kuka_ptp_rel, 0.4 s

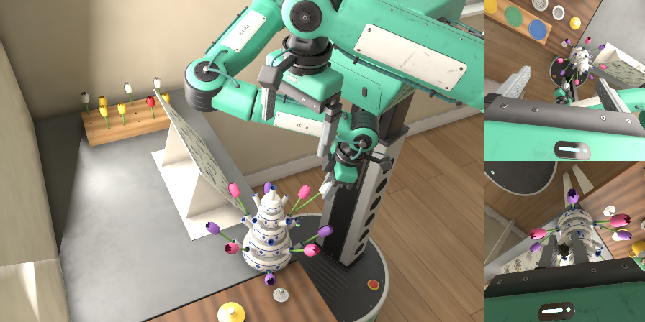R joints 77 -10 -106 112 71 -96 -11, 292 119 1042, 16 -17 -97, 69 72 -1, 24. L joints 117 40 -89 100 -67 103 -117, 541 182 1419, 1 -1 -100, 0 -100 1, 110. Torso joints 830. Base. Camera 979 517 1862, -50 -52 -69, -73 68 2

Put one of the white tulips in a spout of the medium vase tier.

R: PTP_REL {A1 0.12, A2 -2.74, A3 1.08, A4 -4.57, A5 0.87, A6 -0.29, A7 -2.09}
R: GRIP(22.4)
